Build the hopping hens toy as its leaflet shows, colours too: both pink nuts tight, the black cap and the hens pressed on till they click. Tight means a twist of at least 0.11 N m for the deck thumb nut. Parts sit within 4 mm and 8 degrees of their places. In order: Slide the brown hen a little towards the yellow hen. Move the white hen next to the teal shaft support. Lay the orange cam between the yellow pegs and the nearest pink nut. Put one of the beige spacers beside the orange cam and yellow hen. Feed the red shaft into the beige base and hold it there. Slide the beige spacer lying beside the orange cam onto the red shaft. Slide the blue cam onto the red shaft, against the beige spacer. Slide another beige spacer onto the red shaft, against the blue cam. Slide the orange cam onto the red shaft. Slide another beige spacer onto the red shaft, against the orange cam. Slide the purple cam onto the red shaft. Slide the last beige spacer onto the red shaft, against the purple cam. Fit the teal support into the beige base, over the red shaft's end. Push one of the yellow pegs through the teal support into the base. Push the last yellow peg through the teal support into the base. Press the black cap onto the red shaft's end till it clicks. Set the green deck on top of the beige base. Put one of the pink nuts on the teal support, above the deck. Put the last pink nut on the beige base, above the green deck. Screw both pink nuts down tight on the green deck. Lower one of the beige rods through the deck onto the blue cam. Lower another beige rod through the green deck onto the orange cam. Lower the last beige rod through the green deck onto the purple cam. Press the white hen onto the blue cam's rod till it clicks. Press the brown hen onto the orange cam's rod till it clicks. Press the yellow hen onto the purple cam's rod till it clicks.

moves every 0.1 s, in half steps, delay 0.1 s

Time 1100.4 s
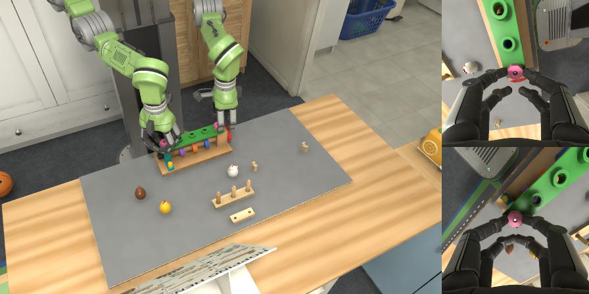C549 R462689418500600500594500467019t518483645i518517645m482505641r482495642e413632477 L507689442500600500480500598023t518518647i518480647m482487645r482514645e493636517

R493498505500556500500 Li501507498
R493496505500552500500 Li501507498
R493498505500548500500 Li501507498
R496498505500532500500 Li501507498
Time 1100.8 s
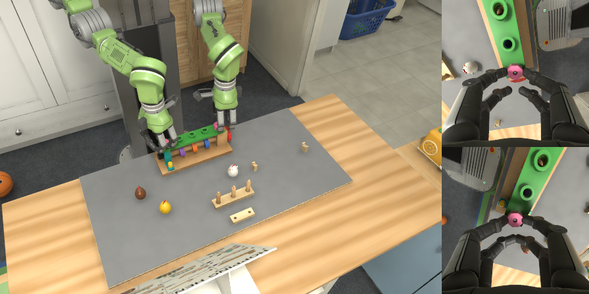C549 R461689418500600500575500433019t518482645i518517645m482505641r482495642e412630478 L507689442500600500480500598023t518518647i518480647m482487645r482514645e493636517

R498496504500516500500 Li501507498
Li501507498
R499498502 Li501507498
Li501507498
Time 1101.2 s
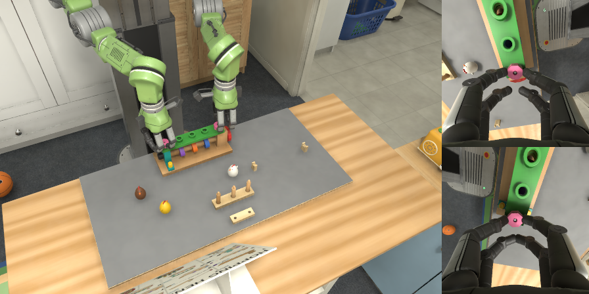C549 R460689419500600500566500425019t518482645i518517645m482505641r482495642e412630478 L507689442500600500480500598023t518518647i518480646m482487645r482514645e493636517

Li501507498
R499496502500502500500 Li501507498
R497496505500518500500e499506502 Li501507498
R497498507500536500500 Li501507498
R496498509500544500500 Li501506498
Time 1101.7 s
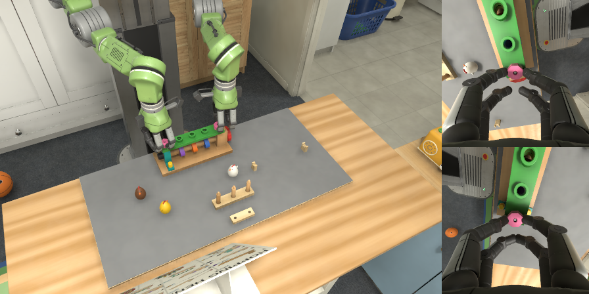C549 R460689419500600500560500420019t518483645i518517645m482505641r482495642e412630479 L507689442500600500480500598023t518519647i518480646m482487645r482514645e493636517

R497498507500546500500 Li501506498
R497498507500544500500 Li501506498
R497498507500540500500 Li501506498
R497496505500526500500 Li501506498
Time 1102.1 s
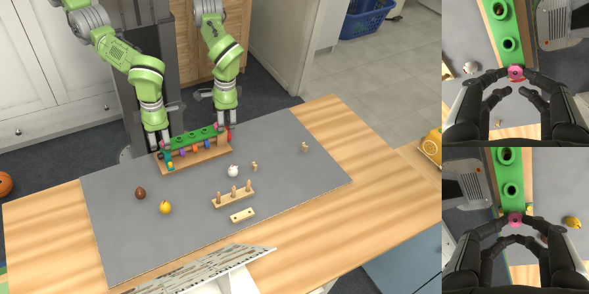C549 R459689420500600500532501405019t518482645i518517645m482505641r482495642e411629480 L507689442500600500480500598023t518519647i518480646m482487645r482514645e493636517

R498496504500512500500 Li501507498
R499498502500504500500 Li501506498
R499498502 Li501506498
Li501506498
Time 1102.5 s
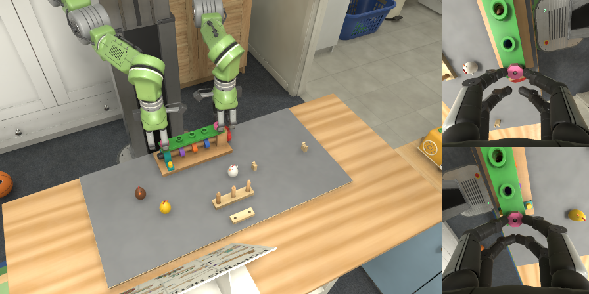C549 R459689421499600500523501403019t518482645i518517645m482505641r482495642e411629480 L507689442500600500480500598023t518519647i518480646m482487645r482514645e493636517

Li501506498
R499498502500502500500 Li501506498
R498498504498510499500e499512502 Li501506498e501498498
R499496506498518499500 Li501506498
R500496504500516500500 Li501506498
R499498502 Li501506498
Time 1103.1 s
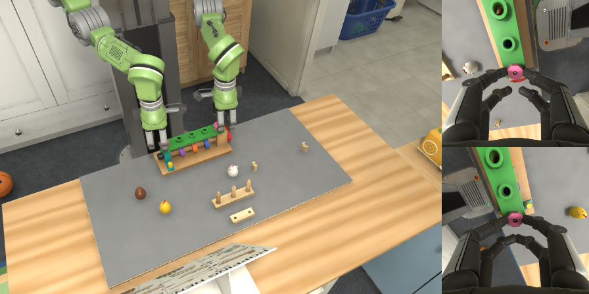C549 R459689421500600500517500401019t518483645i518517645m482505641r482495642e410630481 L507689442500600500480500598023t518519647i518480646m482487645r482514645e493636517

R499498502 Li501506498
Li501506498
Li501506498
Li501506499
Li501506499
Li501506498
Li502506498
R499496502 Li502506498
Li502506498
Li502506498
Li502506498
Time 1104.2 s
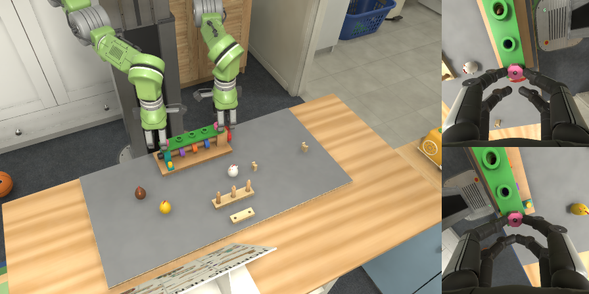C549 R459689421499600500513500401020t518482645i518518646m482505642r482495642e410630481 L507689442500600500480500598023t518519647i518480646m482487645r482514645e493636517

Li502506498
Rt500516493i500475489m500483491r500517491 Li502506498
Rt500501500i500499500m500499500r500501500 Li502506498
Rt500499500i500501500m500501500r500499500 Li502506498
Rt500499500i500501500r500499500 Li502506498
Rt500499499i500501499m500501499r500499499 Li502506498
Rt500498499i500502499m500502499r500498499 Li502506498
Rt500494500i500505500m500511502r500488502 Li502506498
Rt500494501i500505501m500514504r500486504 Li502506498
Rt500497501i500503501m500513504r500487504 Li502506498
